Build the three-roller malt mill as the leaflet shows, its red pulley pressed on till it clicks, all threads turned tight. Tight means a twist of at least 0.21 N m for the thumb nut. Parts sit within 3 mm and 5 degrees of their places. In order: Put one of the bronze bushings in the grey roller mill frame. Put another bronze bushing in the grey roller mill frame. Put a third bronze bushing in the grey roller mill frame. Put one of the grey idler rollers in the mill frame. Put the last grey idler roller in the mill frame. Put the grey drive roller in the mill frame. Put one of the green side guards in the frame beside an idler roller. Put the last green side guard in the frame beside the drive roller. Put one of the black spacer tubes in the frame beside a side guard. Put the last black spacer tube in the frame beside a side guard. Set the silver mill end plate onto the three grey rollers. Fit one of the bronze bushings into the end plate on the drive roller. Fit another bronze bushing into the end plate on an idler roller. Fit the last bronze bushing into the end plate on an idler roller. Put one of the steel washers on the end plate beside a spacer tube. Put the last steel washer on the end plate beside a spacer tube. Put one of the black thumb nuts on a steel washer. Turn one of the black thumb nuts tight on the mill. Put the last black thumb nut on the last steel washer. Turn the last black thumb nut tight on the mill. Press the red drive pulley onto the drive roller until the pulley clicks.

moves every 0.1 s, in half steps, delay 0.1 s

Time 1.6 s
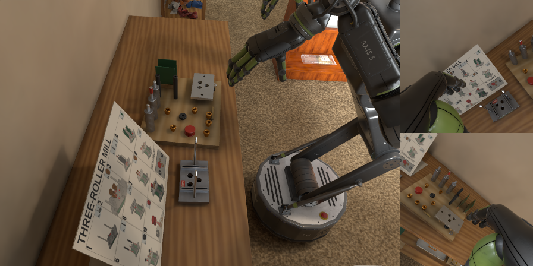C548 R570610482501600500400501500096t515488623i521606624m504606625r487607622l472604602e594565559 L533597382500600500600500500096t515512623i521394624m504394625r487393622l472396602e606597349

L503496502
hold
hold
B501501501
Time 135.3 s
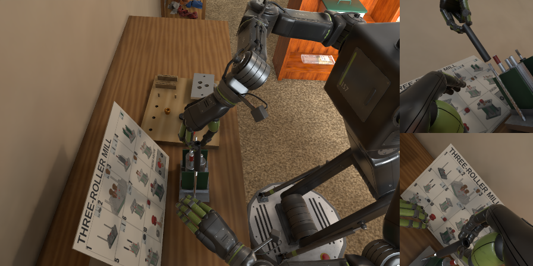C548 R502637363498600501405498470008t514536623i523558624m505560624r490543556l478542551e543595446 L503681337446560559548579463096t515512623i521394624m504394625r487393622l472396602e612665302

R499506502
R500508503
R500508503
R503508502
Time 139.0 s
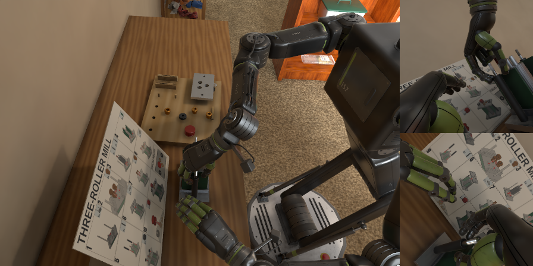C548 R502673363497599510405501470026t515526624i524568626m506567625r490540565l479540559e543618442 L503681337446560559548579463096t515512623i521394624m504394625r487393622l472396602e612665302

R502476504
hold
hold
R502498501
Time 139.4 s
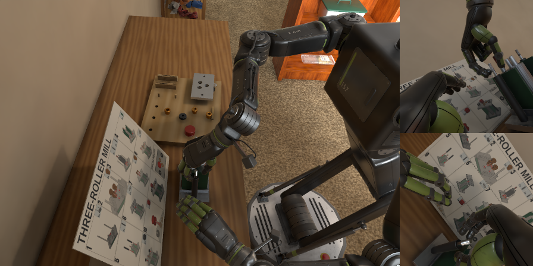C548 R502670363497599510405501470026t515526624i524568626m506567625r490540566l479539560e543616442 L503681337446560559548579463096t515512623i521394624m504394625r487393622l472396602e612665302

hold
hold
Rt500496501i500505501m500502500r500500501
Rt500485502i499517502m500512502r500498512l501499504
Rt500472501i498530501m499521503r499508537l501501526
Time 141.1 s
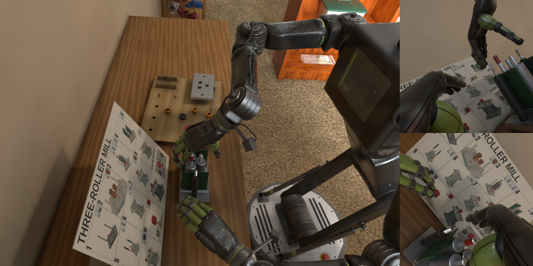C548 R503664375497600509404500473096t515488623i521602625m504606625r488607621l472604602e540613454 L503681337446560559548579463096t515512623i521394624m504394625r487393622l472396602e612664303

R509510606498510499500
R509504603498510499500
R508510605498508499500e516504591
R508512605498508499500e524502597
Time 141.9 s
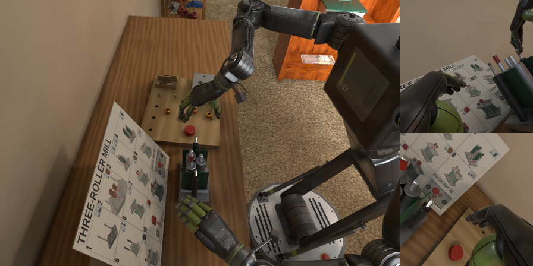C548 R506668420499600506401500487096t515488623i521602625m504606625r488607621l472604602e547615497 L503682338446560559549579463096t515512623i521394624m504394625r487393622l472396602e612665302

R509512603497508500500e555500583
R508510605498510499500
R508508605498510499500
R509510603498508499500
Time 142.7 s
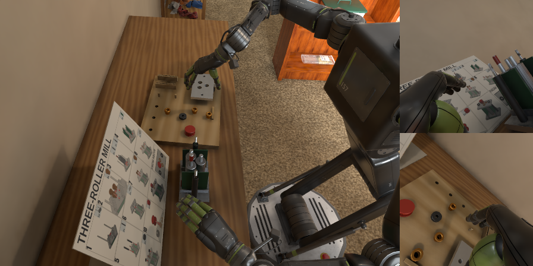C548 R508673466500600502400500501096t515488623i521602625m504606625r488607621l472604602e575616529 L503681338446560559548579463096t515512623i521394624m504394625r487393622l472396602e612665302

R508524597497508500500
R508534587497508500500
R506538555
R503538522500502500500
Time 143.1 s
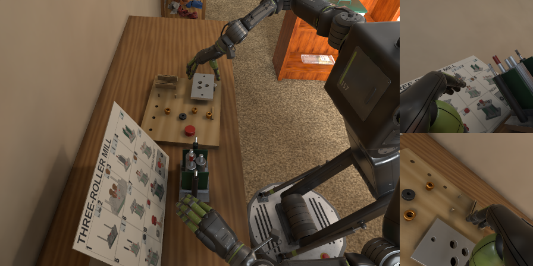C548 R509679487500600501400500507096t515488623i521602625m504606625r488607621l472604602e589614537 L503681338446560559548579463096t515512623i521394624m504394625r487393622l472396602e612665303

R502522504
hold
hold
hold
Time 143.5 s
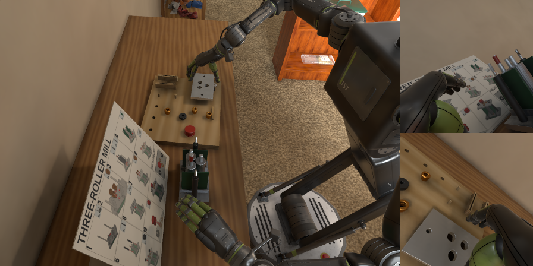C548 R509684490500600500400500507096t515488623i521602625m504606625r488607621l472604602e589615537 L502681338446560559549579463096t515512623i521394624m504394625r487393622l472396602e612664303

hold
hold
R500498497
hold
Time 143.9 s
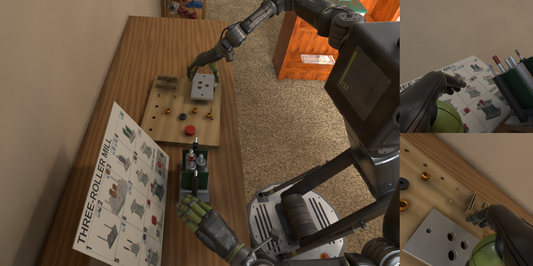C548 R509684490500600500400500508096t515488623i521602625m504606625r488607621l472604602e590615537 L503681338446560559548579463096t515512623i521394624m504394625r487393622l472396602e612664303

hold
hold
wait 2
R504518498
R504538498t500509501i500497500m500493500r500493500l500496502
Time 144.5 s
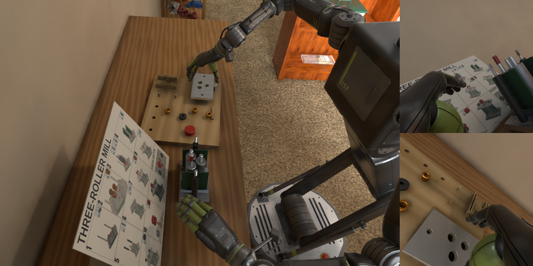C548 R509685490500600500400500508096t515488623i521602625m504606625r488607621l472604602e589615537 L503681338446560559548579463096t515512623i521394624m504394625r487393622l472396602e612664303

R504540498i500491500m500487500r500487500l501491504
R501528498500500500500t500508501m500489500
R503514500t500505500i500503499r500495500
R506506499t501517502i500499501m500498500l500499501
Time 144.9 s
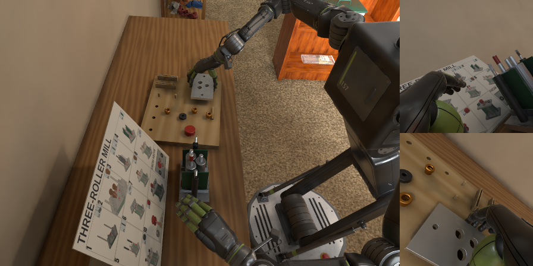C548 R509692489500600501400500508087t515494624i521596625m504597625r488596621l473596606e587617536 L503681338446560559549579463096t515512623i521394624m504394625r487393622l472396602e612664303

Rt501532501i499489503m500494501r500496501
Rt502543498i499481503m500489501r500493501
Ri499481502m501487500
Rt502541496i499479502m501486499
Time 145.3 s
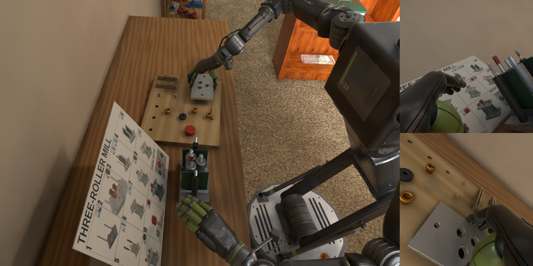C548 R510692489500600501400500507084t515499625i521599626m504598625r487598621l472595607e587617536 L503681338446560559548579463096t515512623i521394624m504394625r487393622l472396602e612664303

Rl500499500
Rt503542496i500481502m500487500
hold
hold
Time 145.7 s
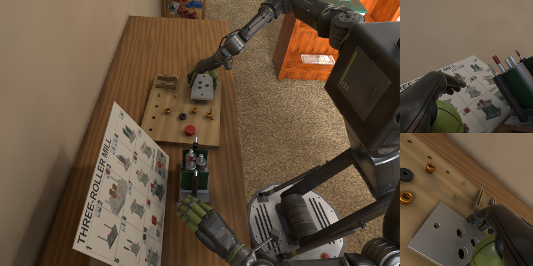C548 R509693489500600501400500507084t515498624i521598626m504597625r487598621l473594607e587617536 L503681338446560559548579463096t515512623i521394624m504394625r487393622l472396602e612664303

R503484500
R501466496
R498444473
R498434448t499541496
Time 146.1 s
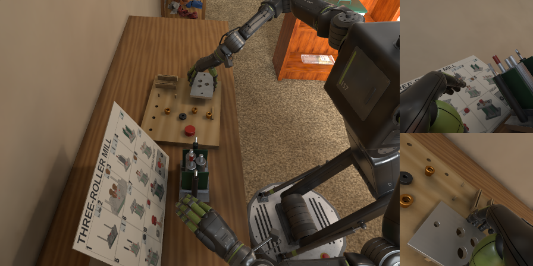C548 R509689489501600501400501508084t517499625i521598626m504598625r487597621l472594607e588617536 L502681338446560559549579463096t515512623i521394624m504394625r487393622l472396602e612665303

R497436419500498500500e453492479
R494444404e436492468
R491454397500498500500
R492462395500496500500
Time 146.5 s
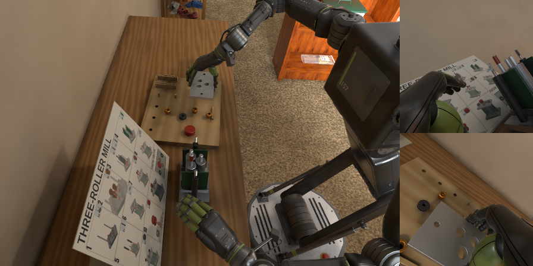C548 R508677471501600501400501507084t516499625i521598626m504598625r487597621l472594607e579615532 L503681338446560559549579463096t515512623i521394624m504394625r487393622l472396602e612665303

R495462395
R495462395500498500500
R494464397500496500500e428494426
R494464397t498541496r501493501e431488419
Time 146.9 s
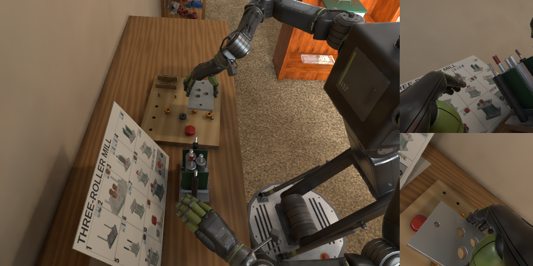C548 R506670448501600501400501505084t516499625i521598626m504598625r487597621l472594607e563616520 L503681338446560559549579463096t515512623i521394624m504394625r487393622l472396602e612665302

R494464397e437486415
R494464397499498502500e443488410
R494464397499496502500e450484408
R496464398
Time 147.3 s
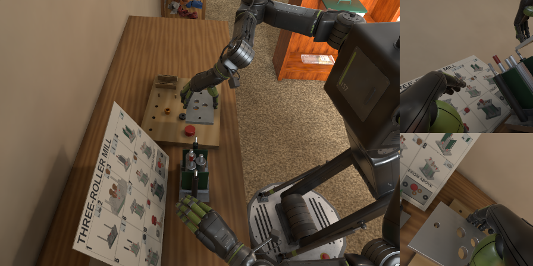C548 R505663425501600501400501503084t515499624i521598626m504598625r487598621l472594607e549613501 L502681338446560559549579463096t515512623i521394624m504394625r487393622l472396602e612665303

R496464398500498500500
R493462398500496503500
R493466398
R496470398499498502500e486484398
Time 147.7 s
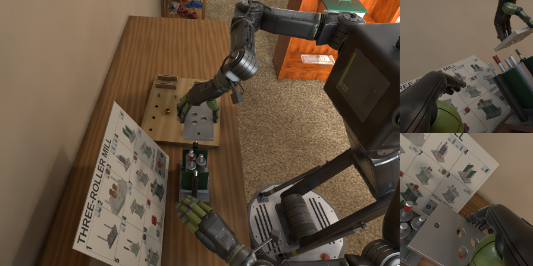C548 R503656401500600501400500500084t515499624i521598626m504598625r487598621l472594607e541610480 L503681337446560559549579463096t515512623i521394624m504394625r487393622l472396602e612665302

R496478398e494482397
R495490405499498502500
R498512438
R498520473499498502500
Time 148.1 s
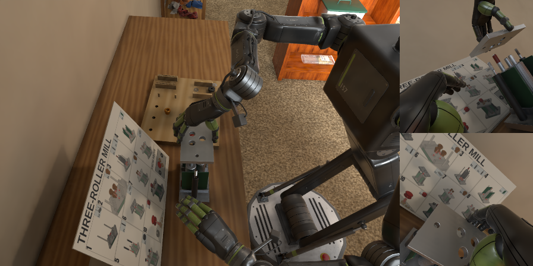C548 R502654379500600501400500499084t515499624i521598626m504598625r488598621l472594607e540608458 L503682337446560559549579463096t515512623i521394624m504394625r487393622l472396602e612666302

R500520497
R501506506
hold
hold
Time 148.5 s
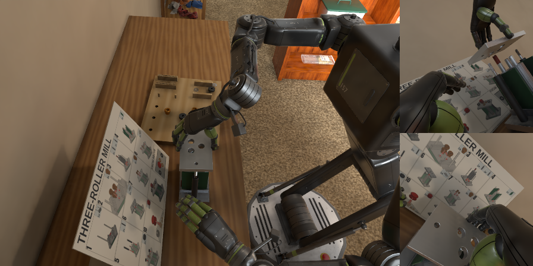C548 R501658378500600501400500499084t514499624i521598626m504598625r488598621l472594607e540610454 L502681338446560559548579463096t515512623i521394624m504394625r487393622l472396602e612665302

hold
hold
hold
R504494505
hold
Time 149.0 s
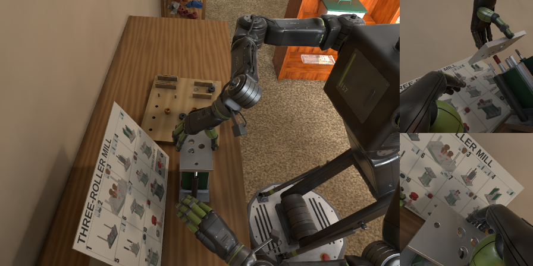C548 R501658378500600501400500499084t514499624i521598626m504598625r488598621l472594607e540610454 L503681337446560559548579463096t515512623i521394624m504394625r487393622l472396602e612665302

hold
Rt501541496m500486500
hold
R503498502
R504502505
R504506505501500498500
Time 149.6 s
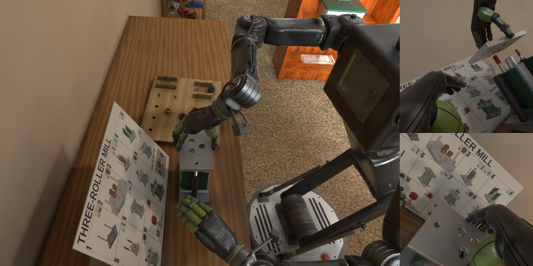C548 R502658378500600501400500499084t515499624i521598626m504598625r488598621l472594607e540610455 L503681337446560559548579463096t515512623i521394624m504394625r487393622l472396602e612665302

R502510504
R503512502
R503512502
R503510502
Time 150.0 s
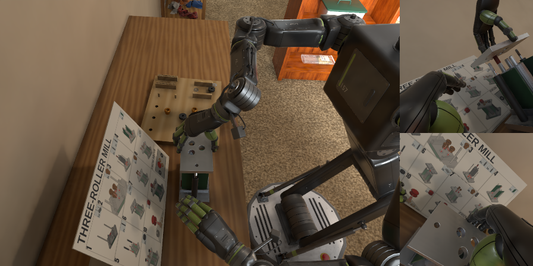C548 R502661378500600502400500499084t515499624i521598626m504598625r488598621l472594607e540612455 L503681337446560559548579463096t515512623i521394624m504394625r487393622l472396602e612665302

R502506501
R502504501
R503506502
R503506502
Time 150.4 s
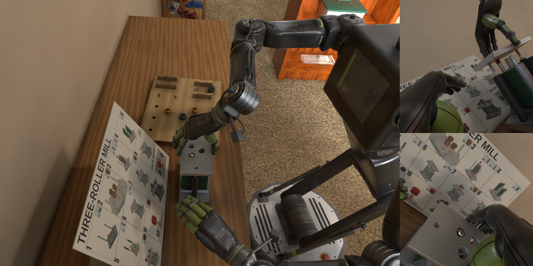C548 R502663378500600501400500499084t515499625i521598626m504598625r488598621l472594607e540613454 L503681337446560559548579463096t515512623i521394624m504394625r487393622l472396602e612665302

hold
hold
hold
R502506504
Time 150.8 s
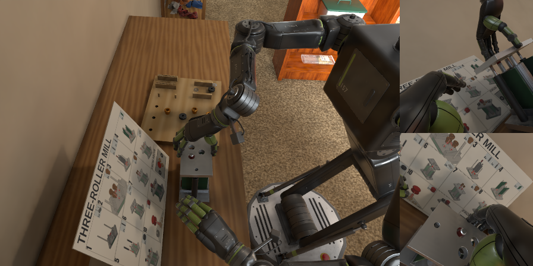C548 R502665378500600501400500499084t515499625i521598626m504598625r488598621l472594607e540614454 L503681337446560559548579463096t515512623i521394624m504394625r487393622l472396602e612665302

R502516504
R500520503
R500518503
R503514502
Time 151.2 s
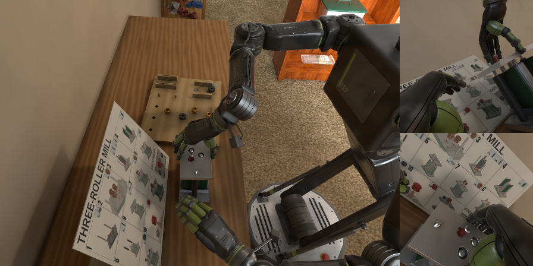C548 R502669378500600502400500499084t515499625i521598626m504598625r488598621l472594607e540616454 L503681337446560559548579463096t515512623i521394624m504394625r487393622l472396602e612665302

R503512502t501531499i500486502m500489500r501494501l500499501
Rt500511501i500495501m500496500r500498500l500500501
Rt500499500i500501500m500501500r500501500l500501500
Rt500497500i500503499m500503500r500503500l500503499
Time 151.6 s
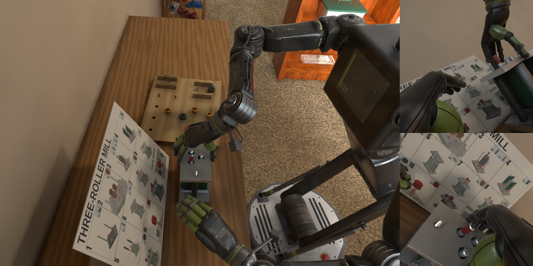C548 R502672378500600501400500499086t515498624i521599626m504598625r488598621l472594607e541618454 L503681337446560559548579463096t515512623i521394624m504394625r487393622l472396602e612665302

Rt500496500i500504499m500505500r500504500l500506497
Rt500492499i500505499m500507500r500507500l500511494
Ri500504499m500505500r500505500
Rt500496499i500501500l499507497
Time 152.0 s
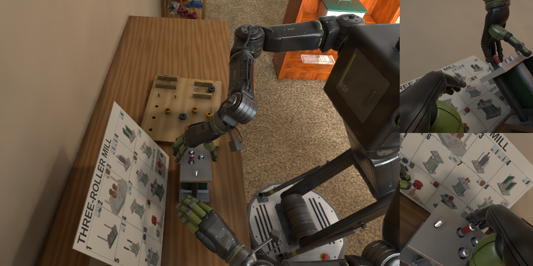C548 R502672378500600501400500499096t515490624i521605625m503605625r487604622l473600605e541618454 L503681337446560559548579463096t515512623i521394624m504394625r487393622l472396602e612665302

hold
hold
hold
Rl500499501
hold
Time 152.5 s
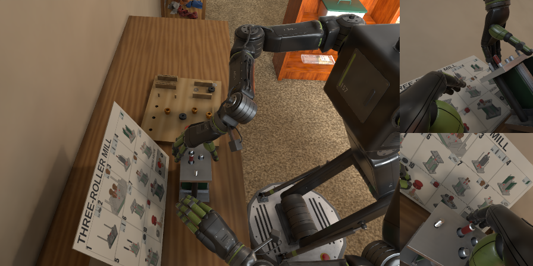C548 R502672378500600501400500499096t515488623i521604625m503606625r487606622l472604602e541618454 L503681337446560559548579463096t515512623i521394624m504394625r487393622l472396602e612665302

Rl500499500
hold
hold
hold
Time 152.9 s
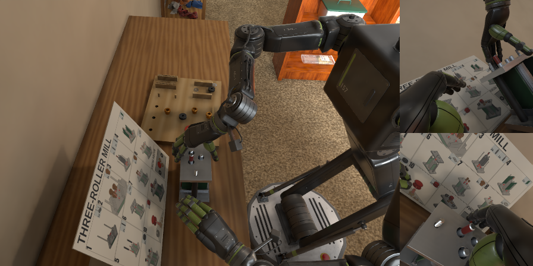C548 R502672378500600501400500499096t515488623i521604625m503606625r487606622l473601604e541618454 L503681337446560559548579463096t515512623i521394624m504394625r487393622l472396602e612665302

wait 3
R502482501
R502464501e499480494
R503446502e498468499
R502438504e498468496
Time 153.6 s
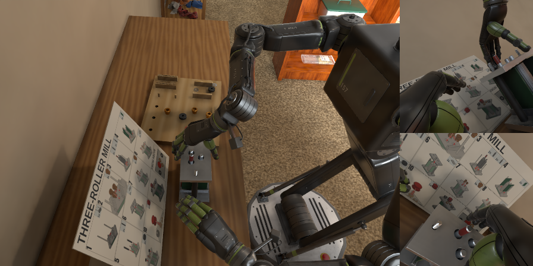C548 R502668378500600501400500499096t515488623i521604625m503606625r487606622l473600604e540616454 L503681337446560559549579463096t515512623i521394624m504394625r487393622l472396602e612665302

R502448504e500476497
R502460501e501478496
R503482502
R503494502
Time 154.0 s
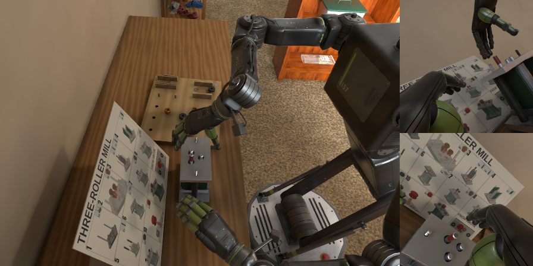C548 R502657378500600501400500499096t515488623i521604625m503606625r487606622l473600604e540610454 L503681337446560559548580463096t515512623i521394624m504394625r487393622l472396602e612665302

hold
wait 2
Ri500501500m501500500r500499500
Ri501501500r500481500l500497501
Ri502501500m502500500r501449487l502467503
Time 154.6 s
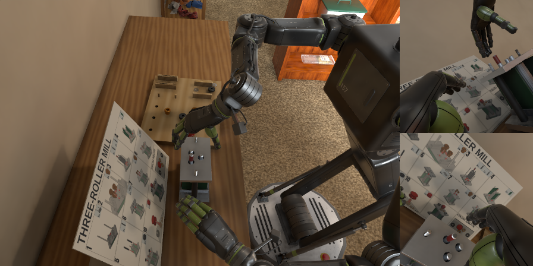C548 R502657378500600501400500499096t515488623i521605625m504606625r487606622l473600604e540609454 L503681337446560559548579463096t515512623i521394624m504394625r487393622l472396602e612665302

Rr502438457l506442483
Rm502501500r502458448l506447459
Rr501486460l503474456
hold
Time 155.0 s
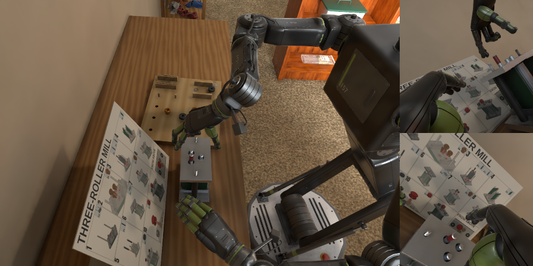C548 R502657378500600501400500499096t515488623i523605625m506606625r489541583l478543589e540609454 L503681337446560559548579463096t515512623i521394624m504394625r487393622l472396602e612665302

hold
R502480514500498500500t500510501i501494501m500494500r501500498l500501495
R501468531500494500500t500516501i501488501m500488500
R501482564500488500500i500489500m500488500
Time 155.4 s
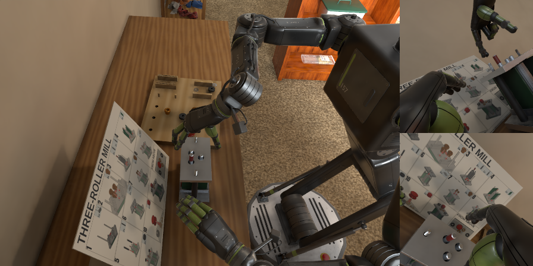C548 R502655379500600502400500498096t515490624i523603625m507605625r490540567l478539563e540609455 L503681337446560559548579463096t515512623i521394624m504394625r487393622l472396602e612665302

R502506592500482500500t500512500m500488500l501500499
R502524605498478499500t500514500i500493499m500488500e509516613
R502532605498478499500t500515500i500489500m500488500e520520614
R502534602500478500500t500512500i500488500m500488500e528522608
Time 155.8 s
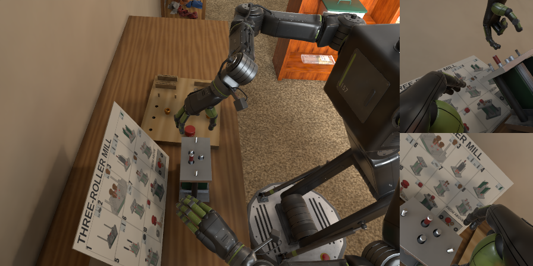C548 R502656396500600501401500485066t515509624i523590625m506589625r491540566l479539560e541610476 L503681338446560559548579463096t515512623i521394624m504394625r487393622l472396602e612665302

R504538599500478500500t500503500i500488500m500488500e536524601
R502534598500480500500t500502500i500495500m500495500e544520600
R500538601498480499500t500502500i500495500m500495500e550516595
R500538601498478499500m500498499
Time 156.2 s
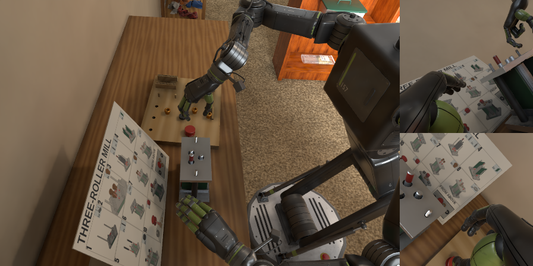C548 R502664418500600501405500469042t515519624i524576626m506575625r491540566l479539560e548615500 L503681337446560559548580463096t515512623i521394624m504394625r487393622l472396602e612665302

R502536602500478500500t501514497i499492499m500492498r499500498l500500498
R501538600500480500500t500505499i500497499m500497499r499500500l500500499
R501544597500480500500t500498500i501500500m500501501r500500501l500499500
R502550592500480500500l500500501
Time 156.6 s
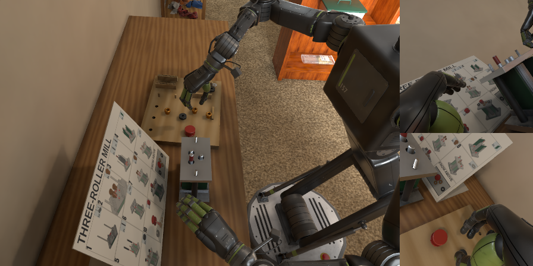C548 R501673441500600501411500454027t516528623i523570625m506570624r490540565l479539559e561618518 L503681338446560559548579463096t515512623i521394624m504394625r487393622l472396602e612666302

R503556581500482500500i500502501e543502536
R502554552500490500500e524504518
R500542523500496500500
R502526504
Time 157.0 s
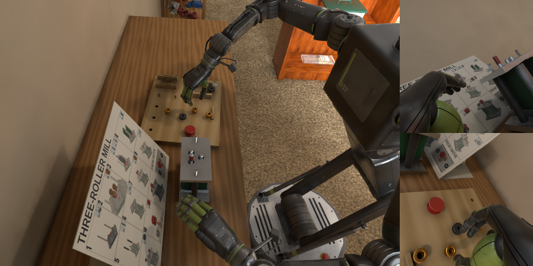C548 R501685457500600500417500444036t515522624i524573626m506573625r490540566l479539560e571619526 L503681338446560559548579463096t515512623i521394624m504394625r487393622l472396602e612665302

hold
hold
hold
hold
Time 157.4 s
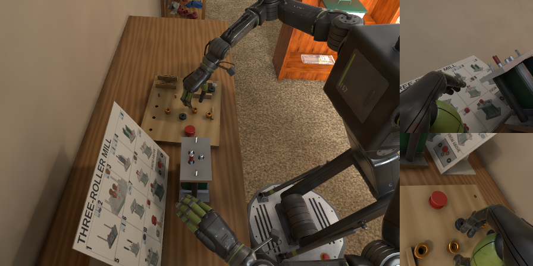C548 R501688458500600500418501443036t515521624i524573626m506573625r490540566l479539560e571621526 L503681338446560559548579463096t515512623i521394624m504394625r487393622l472396602e612666302

hold
hold
R501498498
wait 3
R503518500
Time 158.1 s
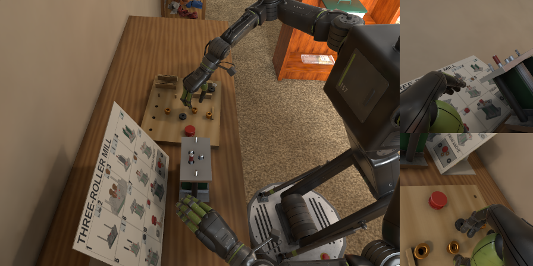C548 R501688458500600501418501443036t515521624i524573626m506573625r490540566l479539560e571621526 L503681338446560559548579463096t515512623i521394624m504394625r487393622l472396602e612666302

R503536500
R503538500
R500528500
R503514500
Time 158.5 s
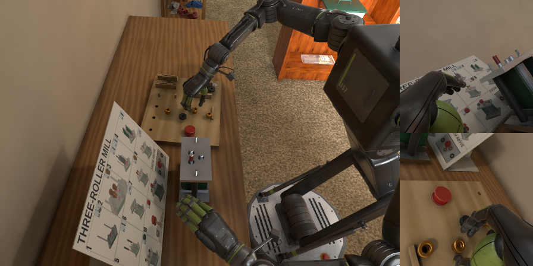C548 R501694458501600501418501443036t515521624i524573626m506573625r490540566l479539560e570623525 L503681338446560559548579463096t515512623i521394624m504394625r487393622l472396602e612666302

R503502500
hold
Rt500506501i500493500m500494500
Rt500503500i500496500m500498500
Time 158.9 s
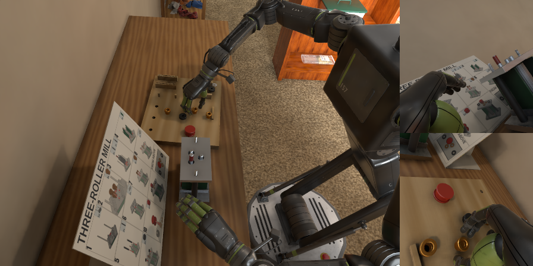C548 R501697458500600500418501443036t515521624i524573626m506573625r490540566l479539560e570624525 L503681338446560559548579463096t515512623i521394624m504394625r487393622l472396602e612666302

Rt501515497i499491498m500492498r500500498l500500498
Rt500505500i500493500m500495500r499500500l501500500
Ri500495500
Rt499494501i501502500m500497501r500500501l500500501
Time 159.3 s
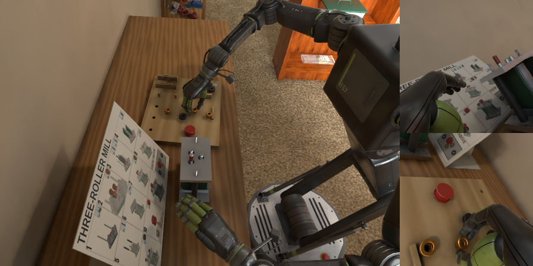C548 R501697458500600500418501443020t515530624i523565626m506565625r490540565l479539559e570624525 L503681338446560559548579463096t515512623i521394624m504394625r487393622l472396602e612666302

Rt500503499i500497499m500498499
Rt501517495i499490497m499493497r500500498l500500498
Rt503527491i498485496m499489495r500500497
Rt502521493i498488497m499490496l501500497
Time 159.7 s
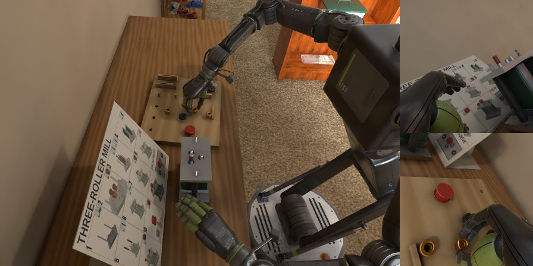C548 R501697458500600501418501443017t515531624i524562625m506563625r490540565l478539559e570624525 L503681338446560559548579463096t515512623i521394624m504394625r487393622l472396602e612666302

Rt503523491i498487495m500489495r500500497
Ri497486495r500500497l501501498
Rl501501498
Rt502522492r500500497l500500498
